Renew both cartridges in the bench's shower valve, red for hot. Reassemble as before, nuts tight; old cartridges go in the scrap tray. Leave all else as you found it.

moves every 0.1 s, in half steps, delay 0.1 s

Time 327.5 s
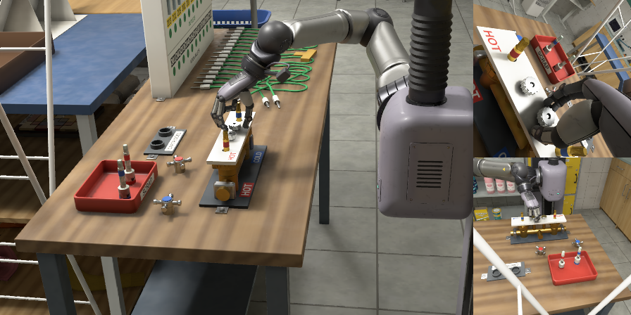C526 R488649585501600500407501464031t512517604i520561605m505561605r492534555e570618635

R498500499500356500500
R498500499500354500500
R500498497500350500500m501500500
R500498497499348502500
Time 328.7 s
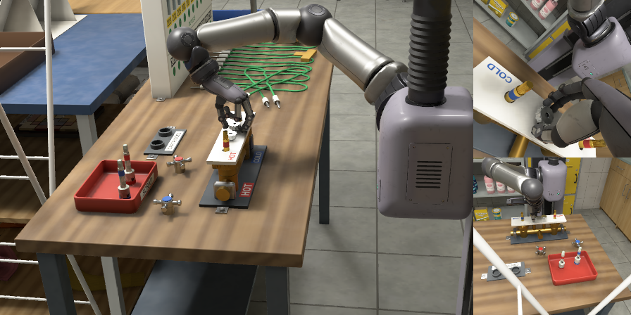C526 R488649584500600500594500467026t513520604i520558605m506559605r492534555e533605615

Rt500499500i500495500m500495500
R501500498t500504499i500498499m500498499
R500500497502500501500t501512497i499496498m499496498r500500498
Rt502520494i498493497m499493496
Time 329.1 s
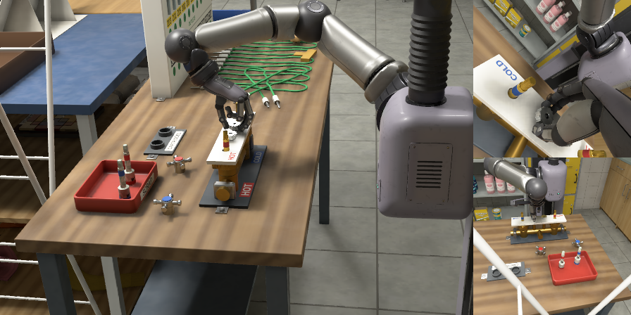C526 R488649585500600499597500475021t513521604i520555605m506555605r492534555e532604614

R501498498500506500500t502519494i498492498r500500497e504490495
R501498498500544500500t502518494i499490497m500492497e519480504
R501498498500586500500r500500498
R501498498502620501500r500500498
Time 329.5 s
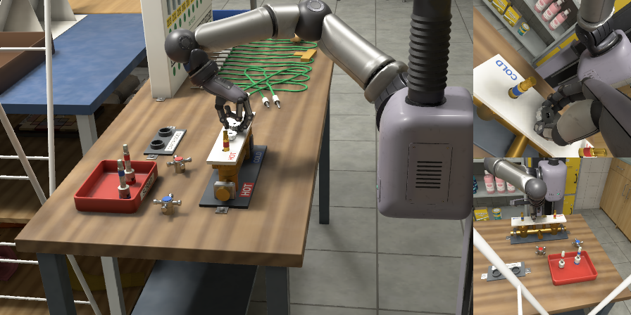C526 R488649585500600500595500469018t512524604i520555605m505554604r492534552e533602613

R501498498500632500500r500500498
R501498498500634500500
R502498497500634500500r500500498
R502498497500634500500e603516552
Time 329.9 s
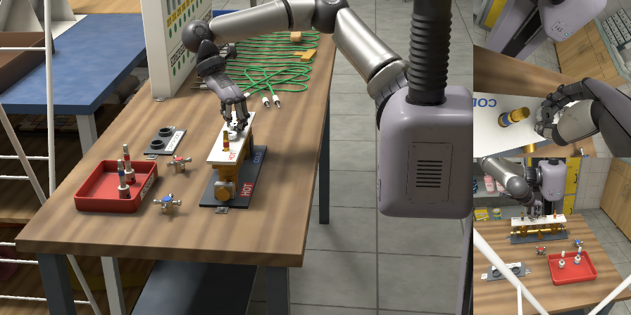C526 R488649585500600500550500413018t512524604i521555605m505555605r492534550e545601621

R502498497500634500500
R501500498498634499500r500501499e601526538
R500500497500632500500e590538535
R501500496499630502500e575550532
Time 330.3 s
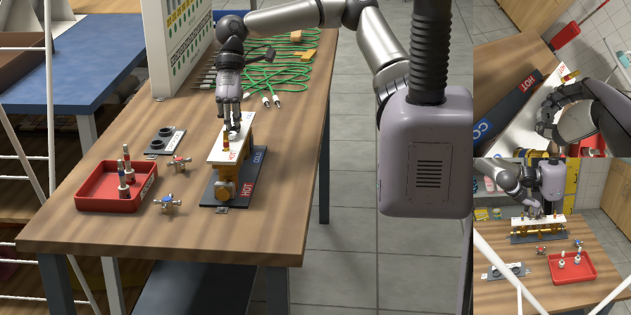C526 R488649585501600501464501407018t511524604i521554605m505555605r492534548e566605630

R500500497499630502500t505518495m500491497r500501499e558532519
R500498497499630502500e540502502
R500500497500628500500e517476490
R500500497503630500500e489466485
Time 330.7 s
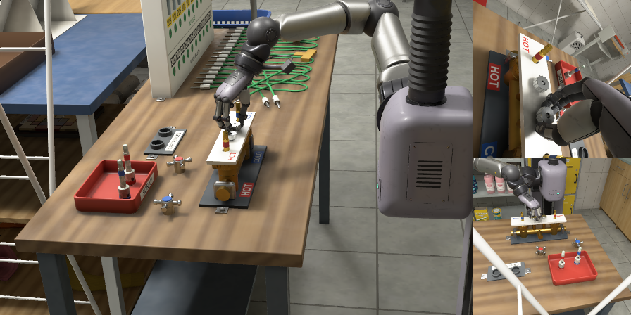C526 R488649585500600500414500449018t511524604i521554605m505555605r492535547e573609632

R500500497503632500500e458466482
R500500497502622501500t506518494r500501499e441470480
R498500499502606501500e436468476
R500500497502592501500
